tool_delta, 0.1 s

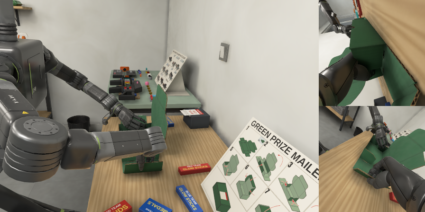R -48 492 696, -4 98 18, -19 -18 97, 2, tips 15 36 125, 21 53 126, 4 53 125, -12 52 122, -28 53 109. L -64 507 1011, 87 49 8, -12 6 99, 0, tips 12 -43 124, 20 -56 126, 4 -55 126, -13 -55 122, -27 -51 110. Base. Camera 1325, 1 35 94, 100 -4 0

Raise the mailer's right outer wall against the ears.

R500516483511500501498t501516496i499497498m500500499r500499500l500499500 L511503507500498500500t505481492i500514495m500506498r500504499l500500500 B500500500
